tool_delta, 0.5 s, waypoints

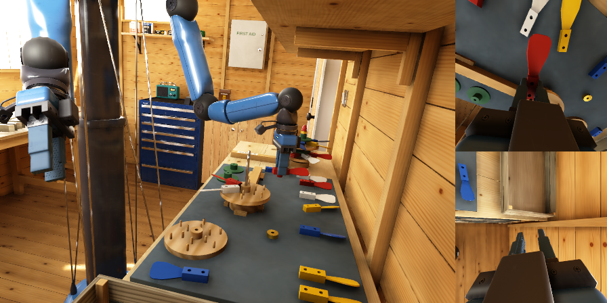R -266 176 444, 31 73 -61, -1 -64 -77, 30. L 195 309 913, 0 100 1, 10 1 -100, 19. Base. Camera 432, 2 27 96, 100 -8 0

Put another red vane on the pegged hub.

R500500500 L429545503500499480481 B500500500
